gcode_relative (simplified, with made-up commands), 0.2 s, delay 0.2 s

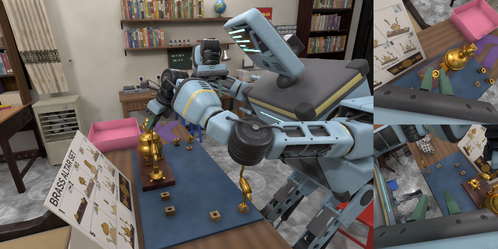R 360 -131 342, 16 55 -82, 96 -28 0, 40. L 610 -144 257, 40 -42 -81, -71 -70 1, 15. Base. Camera 695 637 533, -26 -90 -34, -95 29 -5

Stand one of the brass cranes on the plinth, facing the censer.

T2 G91 G1 X0.1 Y-0.1 Z-1.0 A-0.1 B-0.1 C0.5 S40.3
